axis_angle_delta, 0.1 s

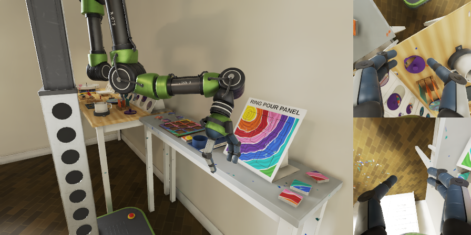R 287 -527 122, 10 -15 -98, 99 9 9, 63, tips 0 -41 146, 12 39 147, -12 39 147. L 278 463 139, 0 0 -100, -87 50 0, 62, tips 0 40 145, 12 -39 147, -12 -39 147. Base. Camera -80 -896 420, 47 83 -30, 87 -49 0

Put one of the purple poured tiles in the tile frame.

right position: 0.2 -0.4 -0.2; rotation: 0.90 0.43 -0.03 0.3; thumb: 0.0 0.0 -0.1; index: 0.0 0.0 0.0; middle: 0.0 0.0 0.0
left position: 0.1 -0.4 0.1; rotation: 0.93 0.35 0.08 0.3; gripper: 6.3; thumb: 0.0 0.0 0.0; index: 0.0 0.0 0.0; middle: 0.0 0.0 0.0
base: 1.8 -5.0 1.6
